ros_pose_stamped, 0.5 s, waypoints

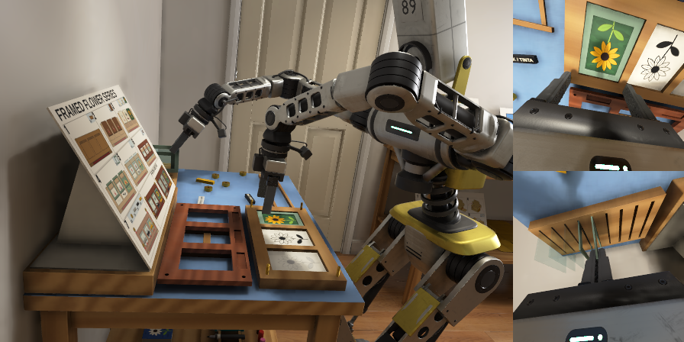R 602 -406 111, 57 -11 -82, 19 98 0, 2. L 428 -73 66, 7 -5 -100, 24 97 -3, 92. Base. Camera 783 739 403, -36 -89 -28, -93 34 10
right_pose: {position: {x: 0.6018, y: -0.4065, z: 0.1109}, orientation: {x: 0.091, y: 0.949, z: -0.028, w: 0.301}}
right_gripper: {position: 0.0021}
left_pose: {position: {x: 0.4275, y: -0.0725, z: 0.0661}, orientation: {x: 0.121, y: 0.992, z: -0.019, w: 0.039}}
left_gripper: {position: 0.0922}
base: {forward: 0.0000, left: 0.0000, turn_left: 0.000}

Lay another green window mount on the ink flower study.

right_pose: {position: {x: 0.5025, y: -0.3562, z: 0.1355}, orientation: {x: 0.098, y: 0.948, z: 0.036, w: 0.300}}
right_gripper: {position: 0.0001}
left_pose: {position: {x: 0.4664, y: -0.0919, z: 0.1200}, orientation: {x: 0.085, y: 0.984, z: -0.158, w: 0.023}}
left_gripper: {position: 0.0945}
base: {forward: 0.0001, left: 0.0000, turn_left: 0.000}
